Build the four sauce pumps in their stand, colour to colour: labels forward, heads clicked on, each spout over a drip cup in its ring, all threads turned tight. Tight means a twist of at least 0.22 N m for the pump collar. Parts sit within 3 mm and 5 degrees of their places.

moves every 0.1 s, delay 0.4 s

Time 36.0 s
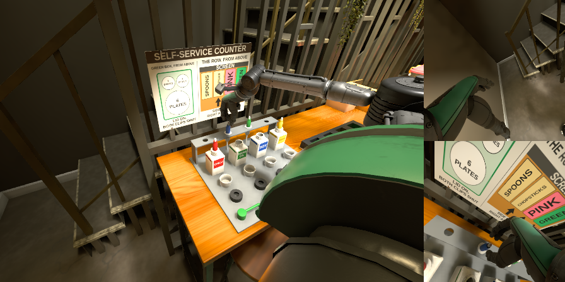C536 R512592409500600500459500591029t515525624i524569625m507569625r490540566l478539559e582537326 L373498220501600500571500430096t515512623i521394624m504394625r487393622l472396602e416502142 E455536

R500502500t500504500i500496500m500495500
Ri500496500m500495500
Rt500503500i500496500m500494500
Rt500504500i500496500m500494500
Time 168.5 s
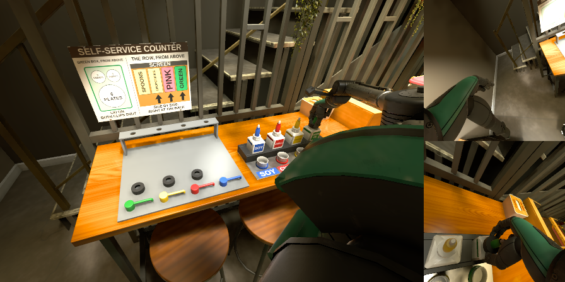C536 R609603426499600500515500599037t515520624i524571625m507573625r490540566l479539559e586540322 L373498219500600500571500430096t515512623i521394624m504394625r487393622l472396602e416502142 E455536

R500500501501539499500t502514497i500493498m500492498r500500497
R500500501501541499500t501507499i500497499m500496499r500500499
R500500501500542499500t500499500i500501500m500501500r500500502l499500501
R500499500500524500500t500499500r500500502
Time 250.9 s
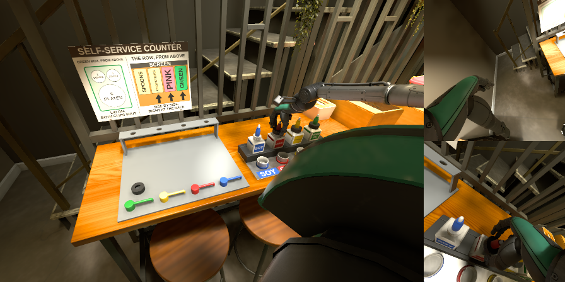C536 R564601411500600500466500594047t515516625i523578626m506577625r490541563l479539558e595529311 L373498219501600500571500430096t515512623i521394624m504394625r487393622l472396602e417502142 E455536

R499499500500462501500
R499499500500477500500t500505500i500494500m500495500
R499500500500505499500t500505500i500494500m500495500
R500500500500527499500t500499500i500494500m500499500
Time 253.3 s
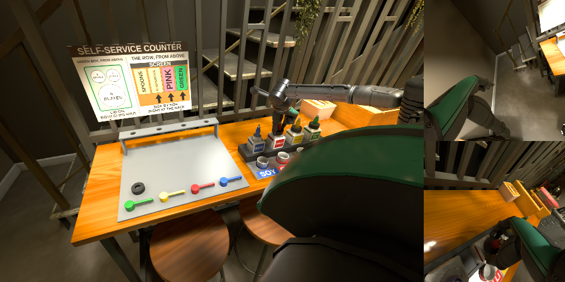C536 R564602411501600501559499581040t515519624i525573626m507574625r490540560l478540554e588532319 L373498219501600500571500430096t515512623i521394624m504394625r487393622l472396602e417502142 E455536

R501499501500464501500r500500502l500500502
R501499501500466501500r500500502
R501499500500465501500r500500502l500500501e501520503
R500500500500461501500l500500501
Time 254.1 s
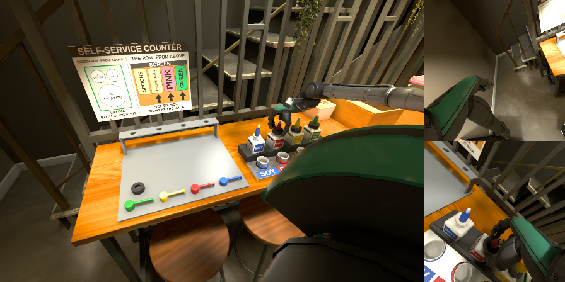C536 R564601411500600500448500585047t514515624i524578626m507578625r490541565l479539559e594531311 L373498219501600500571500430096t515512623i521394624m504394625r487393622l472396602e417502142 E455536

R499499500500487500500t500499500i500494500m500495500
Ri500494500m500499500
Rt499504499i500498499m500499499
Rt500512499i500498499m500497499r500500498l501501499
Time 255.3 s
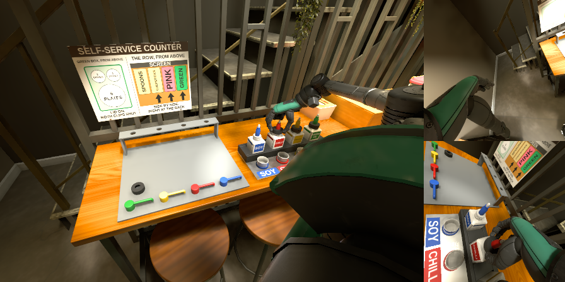C536 R563602411499600500412500547035t515520624i524570626m506571625r490541562l479539556e586538322 L373498219501600500571500430096t515512623i521394624m504394625r487393622l472396602e417502142 E455536

R499500500501536500500t501515498m500493498
R499500500500534500500t502515497i499493498l500501499
R500500500500535500500m500492498r499501498l500501499
R500500501500537500500t502512498i499494499m500493498
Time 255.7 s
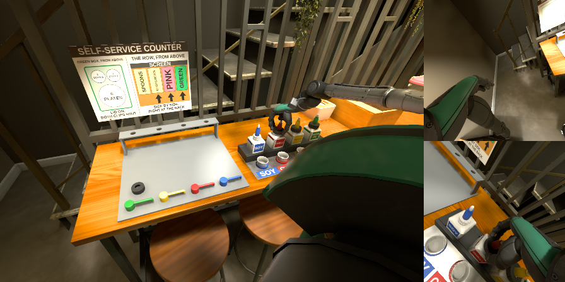C536 R564602411500600500451500587035t515520624i524569626m506571625r491540559l479540553e594533313 L373498219500600500571500430096t515512623i521394624m504394625r487393622l472396602e417502142 E455536

R501500501501538500500t501511498i499495499m500494498r499501499l500501499
R501500501501542500500t501512498i499494499m500493498r500501499
R501500500501550500500t501513498
R500500500501550500500t501506499i500497499m500496499
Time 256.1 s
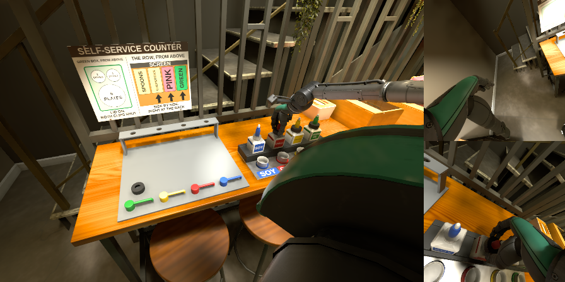C536 R563602411500600500506500600035t515520624i524569625m506571625r490542556l478541551e593525312 L373498219500600500571500430096t515512623i521394624m504394625r487393622l472396602e417502142 E455536

R500500500500543499500t501500500i500501500m499500500r500499500
R500500500500519499500t500499500m500501500
R500500500499489500500t500499500i500502500m500502500
R501500499499466500500t500498500i500502500m500502500
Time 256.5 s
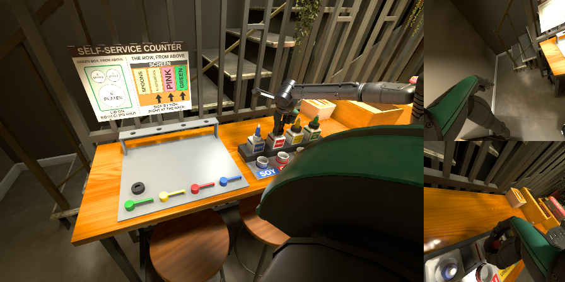C536 R564602411500600501561499579035t515520624i523569626m506571625r490543556l478542551e590529317 L373498219500600500571500430096t515512623i521394624m504394625r487393622l472396602e417502142 E455536

R501499498499452501500t500497500i500504500m500503500
R500499499499450501500t500496500i500506500m500504500r500500503l500498504
R500499500500456501500t500498500r500499503l500499503
R500500500500461501500r500499507l501498506
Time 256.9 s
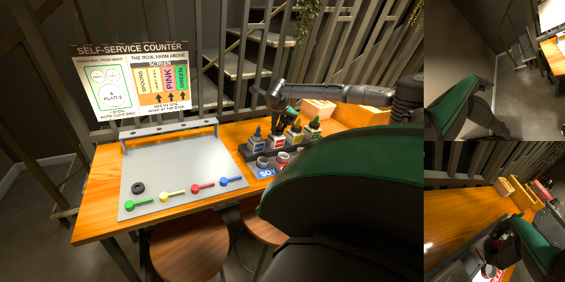C536 R564602411501600500563499577040t515518624i524572626m506574626r490542556l478542551e588530319 L373498219501600500571500430096t515512623i521394624m504394625r487393622l472396602e417502142 E455536

R500500501500463501500t500501500r500500504l500500503
R500499501500466501500r500500503l500500503
R501498501500467501500r500500502l500500502
R501499500500466501500r500500502e504526500
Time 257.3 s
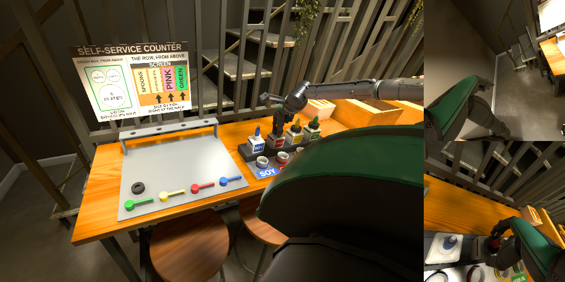C536 R563602411500600500502500600047t515515624i524577626m506577626r490541560l478540555e592524312 L373498219501600500571500430096t515512623i521394624m504394625r487393622l472396602e417502142 E455536

R500500500500462500500r500500502
R499500501500458500500t500501500i500499500m500499500r500499502l501499502
R499500501500458500500t500505500i500495500m500495500
R498499501500462501500r500500501
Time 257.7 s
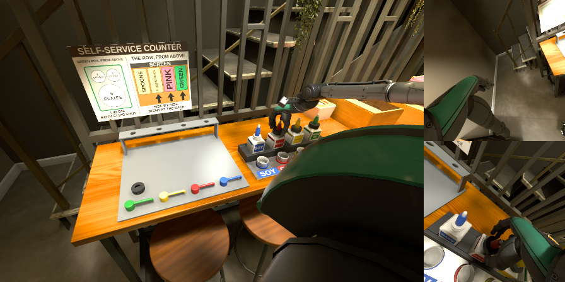C536 R564602411500600500454500589047t515516624i524578626m506578626r490541564l478540558e594530312 L373498219501600500571500430096t515512623i521394624m504394625r487393622l472396602e417502142 E455536

R499499500500482501500t500505500i500494500m500495500
R500500499500510500500t500499500i500494500m501495500
R502500499500531499500t500499500i500494500m501497500
R502500499501538499500t500502500i500499500m500499500
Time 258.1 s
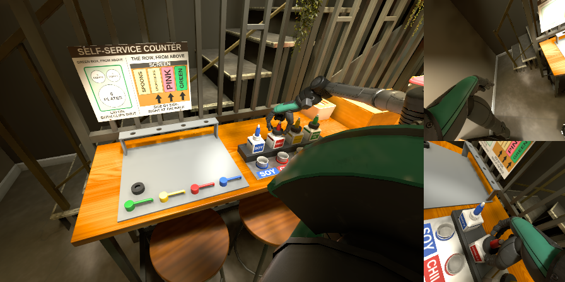C536 R563602411500600500416500554041t515518625i524575626m506575626r490540566l479539560e590537318 L373498219500600500571500430096t515512623i521394624m504394625r487393622l472396602e417502142 E455536

R501499499501539499500t501510499i499499499m499498499r500500499l500501499
R500500500501538500500t502516497i499497499m499495498r500500497l500500497
R499500501501535500500t502516496i499494498m500492497l501500497
R498499501500533500500t502514497r500500497l501500497
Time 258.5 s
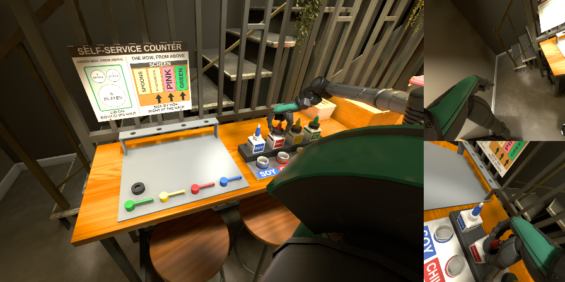C536 R564602411500600500427500569037t515517625i524569626m507571626r490540566l479539560e590536317 L373498219501600500571500430096t515512623i521394624m504394625r487393622l472396602e417502142 E455536

R499499500500534500500t502514497i499492498m500490497r500500497l501501497
R500500500501536500500r500500497
R501499501501537500500r500500497l500500498
R500499501501541500500t501515497i499493499r500500497l500500498
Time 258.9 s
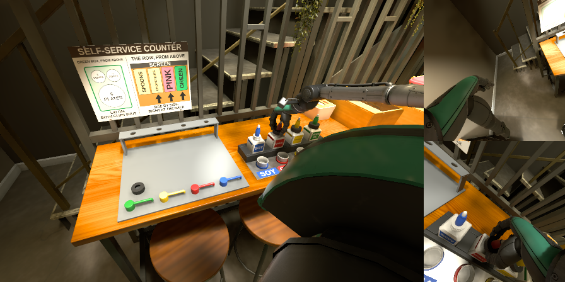C536 R564602411500600500478500598034t515521624i524570625m506572626r490540563l479539557e594526311 L373498219500600500571500430096t515512623i521394624m504394625r487393622l472396602e417502142 E455536

R500499501501549500500
R500500501501551500500t501508499i500496500m500495499r500500499
R501500500501545499500t500501500i500500499m500499500r500500501l500500501
R501500499500525499500t500499500i500501500m500501500
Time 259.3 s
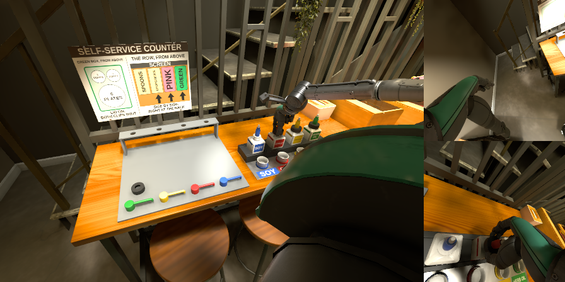C536 R564602411500600500524500597034t515521624i524569625m506571625r490540560l479540554e592525313 L373498219500600500571500430096t515512623i521394624m504394625r487393622l472396602e417502142 E455536

R500500499499496500500t500499500i500502500m500502500
R501499500499470500500t501499500i500502500m500502500
R501499499499454500500t501498500i500503500m500502500
R500500498499450501500t500496500i500506500m500504500r500500502l500500502
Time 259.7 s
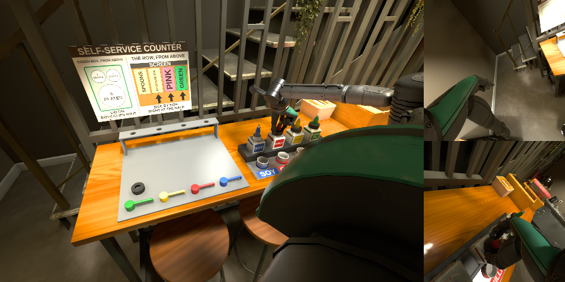C536 R564602411501600501578499562036t514520624i524570625m506572626r491540559l479540553e586533321 L373498219501600500571500430096t515512623i521394624m504394625r487393622l472396602e417502142 E455536

R500500499499455501500r500501503
R500500500500461501500t500498500m500502499r500500504
R500500500500464501500r499501503l500500502
R500499501500466501500r499500502
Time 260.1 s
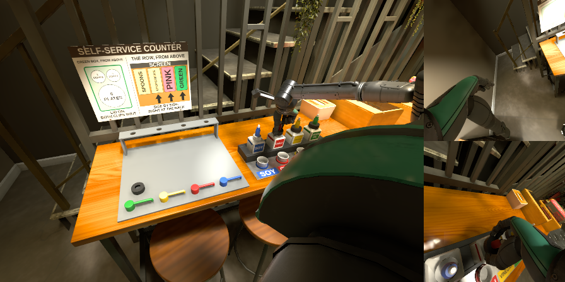C536 R564602411501600500542499591041t515518624i524573625m506575626r491540560l479540554e589528317 L373498219501600500571500430096t515512623i521394624m504394625r487393622l472396602e417502142 E455536

R501499501500468501500t500501500r500500502l500500502
R501499500500468500500e505524499
R500500500500464500500l500500501
R499500500500460501500r500500501l501500501
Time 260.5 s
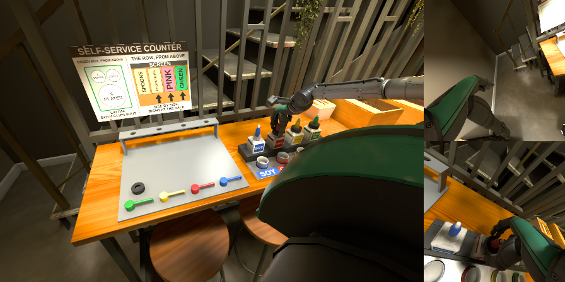C536 R563602411500600500480500598047t515515624i524577625m506578625r490541564l478540557e593524312 L373498219501600500571500430096t515512623i521394624m504394625r487393622l472396602e417502142 E455536

R499501500500458501500t500504500i500496500m500496500l501499501
R499500500500460500500t500505500i500495500m500495500
R499499500500471500500t500505500i500495500
R499499500500499500500t500504500i500495500m500495500
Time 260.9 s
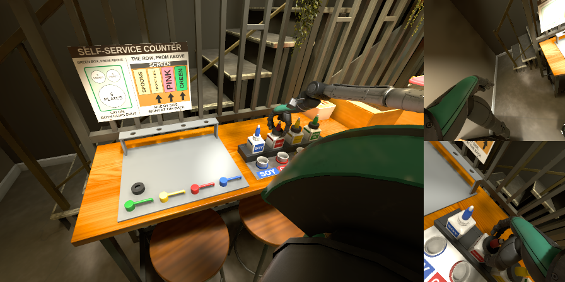C536 R564602411500600500440500580046t515516624i524577625m506578625r490540565l478540558e593532313 L373498219500600500571500430096t515512623i521394624m504394625r487393622l472396602e416502142 E455536

R500500500500524499500t500499500i500495500m500495500
R502500499500536499500t500501500i500499500m500500501e521491473
R501500499501540500500t501508498i499498499m500499499r500500499
R500499500501539500500t502514498i499496499m500497499r500500497l500500498
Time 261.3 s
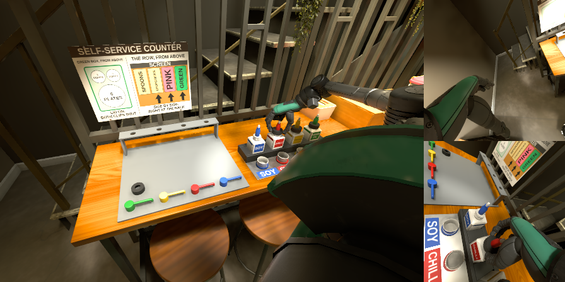C536 R563602411499600500410499545038t515520625i524572626m506573625r490540566l479539559e587538321 L373498219501600500571500430096t515512623i521394624m504394625r487393622l472396602e417502141 E455536

R500499501501536500500t502516497i499494499m500493498e503475491
R499499501501534500500t502514498i499493499m499492498r500500497l501500497
R498500500500533500500t501511498r500500497
R499500500500535500500t501510499m500493498r500500497l501501497
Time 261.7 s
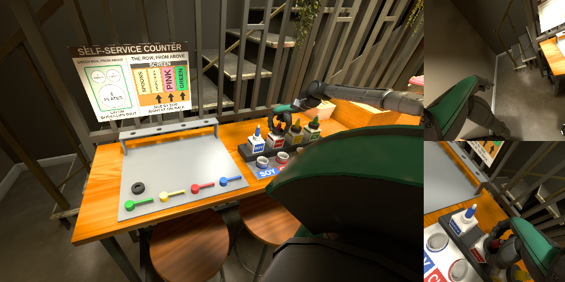C536 R564602411500600500451500587035t515521624i524571625m507573625r490540565l479539559e594532312 L373498219500600500571500430096t515512623i521394624m504394625r487393622l472396602e416502142 E455536

R501499500501537500500t502512498r500500497
R501499501501539500500t502513497m500493497r500500497l500500498
R501500501501545500500t502515496i499493498m499492497l500500498
R500500501501551500500t502511498i499495499m500494498
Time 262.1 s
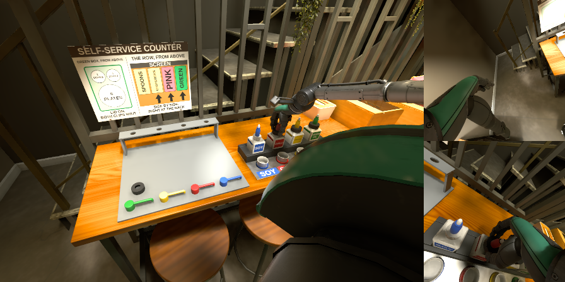C536 R563602411500600500491500600034t515521624i524570626m506572626r490540562l479539556e593525311 L373498219501600500571500430096t515512623i521394624m504394625r487393622l472396602e417502142 E455536

R500499500501548499500t500504500i500498500m500498500r500500501l500501500
R500499500500536499500t500499500i500501500m501501500l500500501
R501500500499508500500t500499500i500501500m500502500
R501500500499479500500t501498500i500502500m500502500
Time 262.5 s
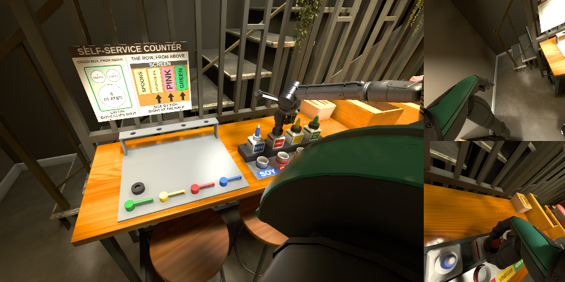C536 R564603411500600501551499586034t515521624i524570625m506572625r491540559l479540553e590527316 L373498219500600500571500430096t515512623i521394624m504394625r487393622l472396602e417502142 E455536

R501500498499459500500t501498500i500503500m500502500
R500499498499450500500t500495500i500507500m500505500r500500501l501500501
R500499498499453501500t500496500m500504500r500500503l500500503
R499500499500459501500t500498500i500503500r499501503l500500504
